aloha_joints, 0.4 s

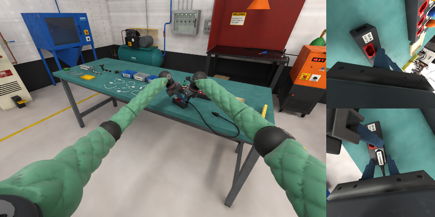R joints 74 -3 -64 48 -113 73 -17, 1017 226 58, 21 37 -90, 88 -48 0, 34. L joints 57 27 -33 65 -111 80 48, 1044 268 55, 31 -51 -80, 42 -69 60, 0. Torso joints 654. Camera 143 37 573, 77 32 -55, 38 -92 0
[0.991, 0.471, -0.571, 1.133, -1.944, 1.404, 0.836, 0.00, 1.284, -0.050, -1.118, 0.835, -1.978, 1.274, -0.298, 0.31, 0.654]

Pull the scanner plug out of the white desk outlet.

[0.987, 0.463, -0.584, 1.111, -1.957, 1.397, 0.829, 0.00, 1.287, -0.055, -1.117, 0.822, -1.975, 1.273, -0.305, 0.31, 0.652]
